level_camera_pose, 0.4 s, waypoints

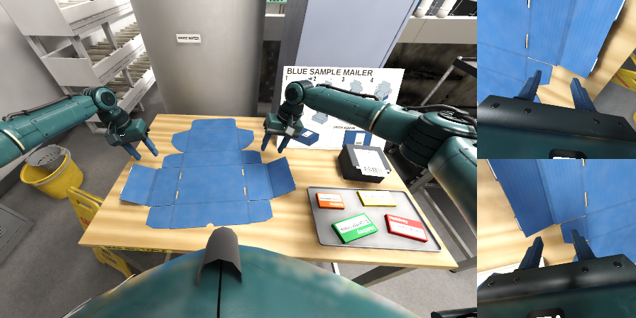R 117 455 477, -23 97 -2, -97 -23 -5, 52. L -312 456 447, 23 97 1, -97 23 -6, 55. Base. Head -4 47. Camera 1335, 0 73 68, 100 0 0
R529614369477597498403477495052 L422614362523597501403523494055 B500500500 E500500

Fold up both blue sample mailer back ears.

R518621374489599499401489494052 L433621368510600500401510494052 E501500
